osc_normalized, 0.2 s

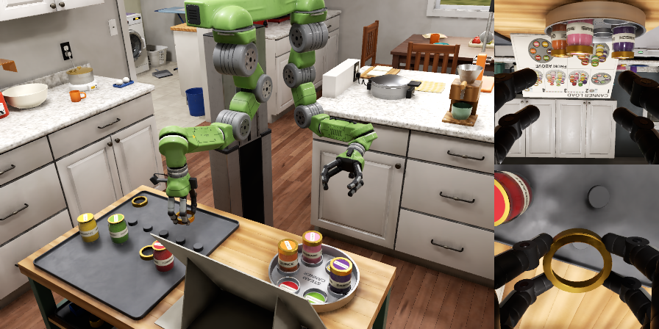R 148 -528 137, 0 1 -100, -53 85 1, 38, tips 20 -26 146, 18 28 146, -18 29 146, -18 -28 146. L 433 -117 157, 18 -92 -35, 98 19 0, 67, tips 18 42 146, 18 -41 146, -18 -42 147, -18 42 146. Base. Camera 1075 -1181 883, -62 63 -46, 73 68 -5

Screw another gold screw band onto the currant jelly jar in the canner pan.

[0.020, -0.293, -0.006, -0.001, -0.008, 0.685, 0.63, 0.000, 0.000, 0.000, 0.000, 0.000, 0.000, 0.000, 0.000, 0.000, 0.000, 0.000, 0.000, 0.000, 0.000, 0.000, 0.000, 0.000, 0.000, -0.07, 0.000, 0.000, 0.000, 0.000, 0.000, 0.000, 0.000, 0.000, 0.000, 0.000, 0.000, 0.000, 0.000, 0.000, 0.000]
